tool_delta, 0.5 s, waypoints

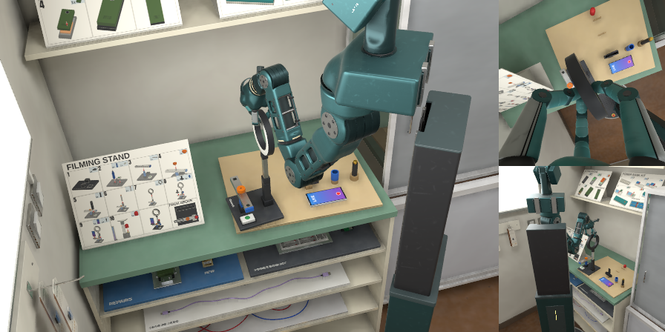R -41 983 1421, 1 95 30, 77 19 -61, 12, tips 0 -9 148, 22 13 153, -7 4 146. Base. Camera 1375, -4 64 77, 100 7 0

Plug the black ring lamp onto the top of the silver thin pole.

R500500497500500500488t500506496i473484485m511494493 B500500500
